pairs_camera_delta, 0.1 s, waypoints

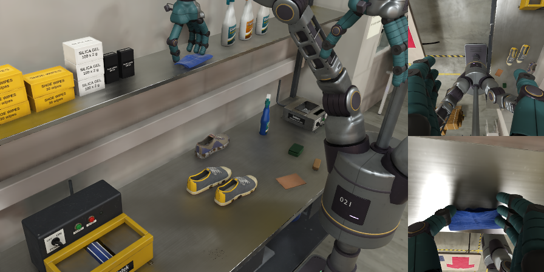R -79 -375 1820, -3 84 54, 61 -42 67, 110, tips 0 -69 231, 37 65 235, 0 70 234, -37 68 234. L 459 -215 1176, -4 85 53, -73 -39 56, 202, tips 0 120 232, 37 -117 234, 0 -117 234, -37 -117 234. Camera 1373, 5 -85 -53

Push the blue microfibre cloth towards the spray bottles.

R: position x=+0 y=-3 z=-2 rotation rx=+1.0 ry=+0.3 rz=-0.2 grip=-1 thumb thumb_x=+0 thumb_y=+1 thumb_z=+0 index index_x=+0 index_y=-1 index_z=+0 middle middle_x=+0 middle_y=-1 middle_z=+0 ring ring_x=+0 ring_y=-1 ring_z=+1 | L: position x=+0 y=+0 z=+0 rotation rx=+0.0 ry=+0.0 rz=+0.1
